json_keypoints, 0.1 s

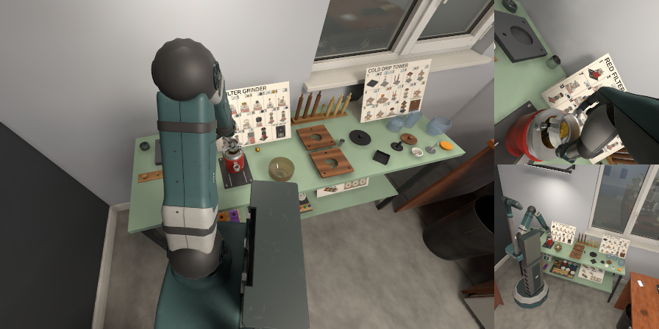R 58 -509 182, -26 -7 -96, 34 -94 -3, 45, tips 15 6 124, 15 86 125, 7 45 63. Base. Head -86 54. Camera -55 100 861, 4 -58 -81, -100 -7 0
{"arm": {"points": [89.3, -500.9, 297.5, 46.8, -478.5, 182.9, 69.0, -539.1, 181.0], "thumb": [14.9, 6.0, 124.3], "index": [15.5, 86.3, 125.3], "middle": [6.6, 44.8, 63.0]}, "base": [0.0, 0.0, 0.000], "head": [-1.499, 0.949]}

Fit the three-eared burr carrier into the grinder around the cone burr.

{"arm": {"points": [89.3, -501.1, 282.4, 49.4, -485.7, 167.6, 66.4, -532.1, 166.1], "thumb": [15.1, 20.0, 123.7], "index": [16.0, 73.1, 125.5], "middle": [6.7, 44.8, 63.1]}}
